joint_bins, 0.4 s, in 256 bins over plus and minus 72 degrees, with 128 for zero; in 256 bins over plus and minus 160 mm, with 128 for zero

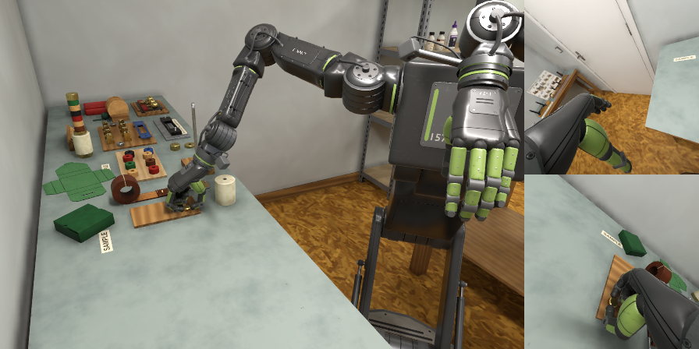R joints 60 119 -102 114 35 -34 88, 208 -624 864, -1 1 -100, 60 -80 -1, 7, tips 17 30 107, 18 60 108, 6 44 74, -10 40 66, -21 39 60. L joints 115 8 -86 102 79 -95 93, 421 -65 1149, 0 0 -100, -100 0 0, 96, tips 15 12 123, 21 -106 124, 4 -106 125, -13 -107 122, -28 -104 102. Torso joints 431. Base. Camera 941 -174 1400, -85 -28 -45, -32 95 1

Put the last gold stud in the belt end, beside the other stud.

126 129 131 129 131 128 126 0 129 131 126 129 125 125 128 128 125 128 128 126 129 128 125 128 128 128 128 128 128 128 255 128 128 128 128 128 128 128 128 128 128 128 128 128 128 128 128 128 128 128
